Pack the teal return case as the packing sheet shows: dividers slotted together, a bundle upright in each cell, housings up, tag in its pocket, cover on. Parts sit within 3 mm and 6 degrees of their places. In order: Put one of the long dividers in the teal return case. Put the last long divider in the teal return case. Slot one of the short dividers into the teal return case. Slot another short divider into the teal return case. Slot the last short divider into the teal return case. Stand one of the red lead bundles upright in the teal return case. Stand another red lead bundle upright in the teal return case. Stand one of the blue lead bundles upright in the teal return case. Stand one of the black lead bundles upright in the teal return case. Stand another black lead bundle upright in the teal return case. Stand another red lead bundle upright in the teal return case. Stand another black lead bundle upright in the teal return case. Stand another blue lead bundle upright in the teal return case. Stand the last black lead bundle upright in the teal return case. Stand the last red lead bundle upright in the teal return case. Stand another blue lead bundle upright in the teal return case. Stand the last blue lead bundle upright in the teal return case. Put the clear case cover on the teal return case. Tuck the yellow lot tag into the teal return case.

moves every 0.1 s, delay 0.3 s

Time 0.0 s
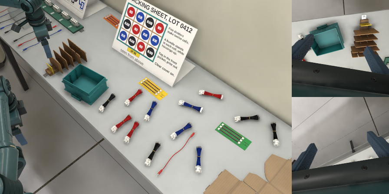C552 R395724384500600500457500591110e415681312 L398720482500600499458500591110e328678507

hold
R500497500 L500497500
R500490500e500491500 L500490500e500491500
R500482500e500482500 L500482500e500482500
R500478500e500478500 L500478500e500478500
R500479500e500479500 L500479500e500479500
R500483500e500481500 L500483500e500481500
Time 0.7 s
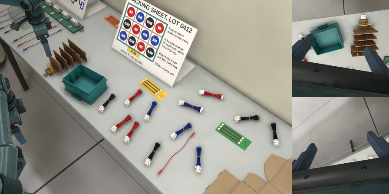C552 R395721384500600500458500591110e415679312 L398717482499600499458500591110e328677507

R500491500e500489500 L500491500e499489501
hold
hold
hold
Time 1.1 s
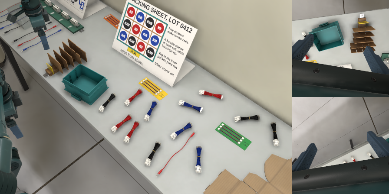C552 R395713384500600500457500591110e415670312 L398709482500600499458500591110e328667507

hold
R503509513500506500460 L499516505500506500460
R507519527500512500460 L499534511500513500460
R510525536500514500460 L499545516500516500460
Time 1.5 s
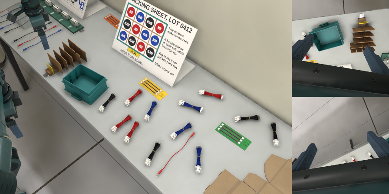C552 R395713384500600500458500591110e415669312 L398709482500600499458500591110e328667507

R510526538500516500460 L499547516500517500460
R510527538500517500460 L498548516500518500460e492519506
R510527539500517499460 L498548516500518499460e495516504
R510528540501517499460 L498549517500518499460
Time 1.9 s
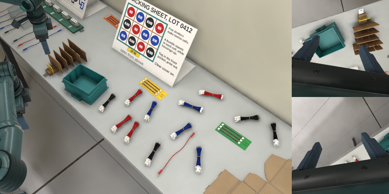C552 R397720394500600500471500596086e418671321 L398721486499600500472500596087e326673510

R510528539501517499460 L498548517500517500460
R511527539500517500465 L499544515500516500465
R511527540501517500500 L499537512501517499500
R510528539501517499500 L499521507501529499500
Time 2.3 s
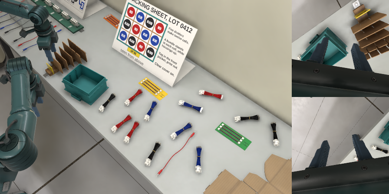C552 R402733413500600500500500600046e420676338 L397746495500600500503500600047e324681512

R510528539501517499500 L500506502500541500500
R511527539501517499500 L501500500500546500500e500496500
R511527539500517499500e485513538 L500500500500548500500
R509525536500515500500 L500499500501548500500
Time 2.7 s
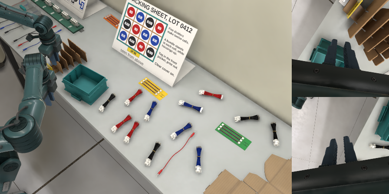C552 R406745431500600499526501597015e418683354 L396759499500600500540500592016e323689512

R507521531501516500500 L500500500501548500500
R505512518501528499500 L500500499500549500500
R503503506501542499500 L500499500500545500500
R501500500501548499500 L500500500500527500500
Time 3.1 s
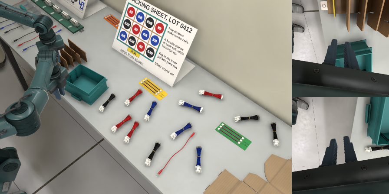C552 R410757447499600499549501587015e412689371 L396759499500600500591500542016e324687512

R500500499501549499500 L500500500500510500500
R500500500501549499500
R500500500500546500500
R500499500500528500500
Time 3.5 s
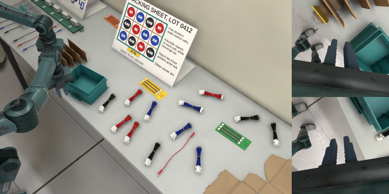C552 R411759450500600500591500542015e409691375 L396759499500600500600500491016e324688512

hold
R500500500500501500500
hold
hold
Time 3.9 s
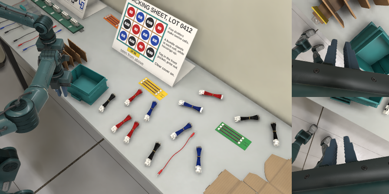C552 R411759450500600500600500491015e409691375 L396759499500600500600500490016e324688512

B504498505
B510495515
B517491526
B524488536
R501500500 B530486545
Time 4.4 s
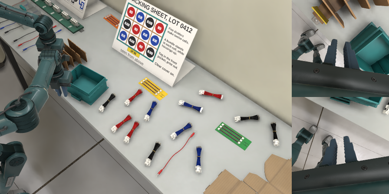C552 R411759450500600500600500491015e410691376 L396759500500600500600500491016e324688512

B536484554
B541481562
B545479567
B548478571
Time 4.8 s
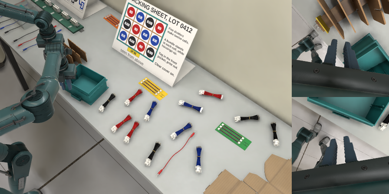C552 R414759461500600500600500501015e421691386 L394759508500600500600500501016e321688513

B550478575
B552477578
B552477578
B551477576
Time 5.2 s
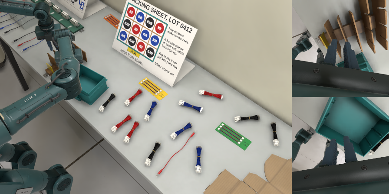C552 R418759482500600500598500522015e439691410 L389759524500600500598500522016e316688513

B550478573
B547479570
B543481565
B538483558
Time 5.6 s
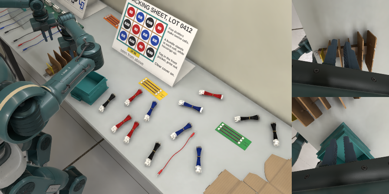C552 R416759507500600500590500544015e454691442 L378759541500600500590500544016e309688513

B533485549
B527487541
B521489532
B514493522
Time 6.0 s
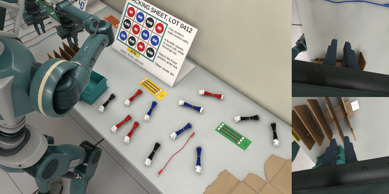C552 R410759527500600500579500561015e460691471 L366759553500600500579500561016e304688512

B507497510
hold
hold
hold
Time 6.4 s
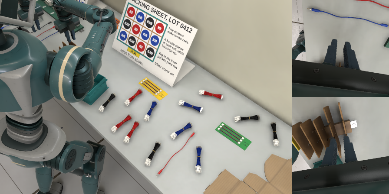C552 R406759537500600500572500569015e461691486 L359759558500600500572500569016e302688511

hold
R500502499
R497510490500499500500
R495520483
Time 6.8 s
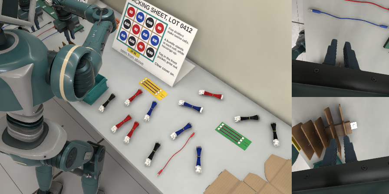C552 R405759537500600500572500569015e461691487 L358759558500600500572500569016e302688511

R496524486500499501500
R498524493
R500523498
R500520499
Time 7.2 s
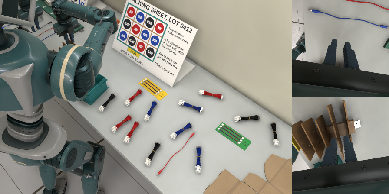C552 R404762534500600500571500570015e462693486 L358759558500600500572500569016e302688511

R500512500
hold
hold
R500500500500500500484
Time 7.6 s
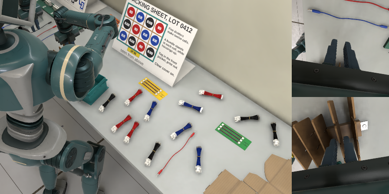C552 R404773531499600500571501570015e462699486 L358759558500600500572500569016e302688511

hold
hold
hold
hold
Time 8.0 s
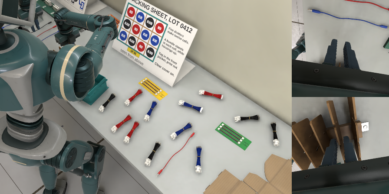C552 R404774531499600500571501570011e462699486 L358759558500600500572500569016e302688511

hold
R500493500
R500486500
R500482500500499500500
R500479499
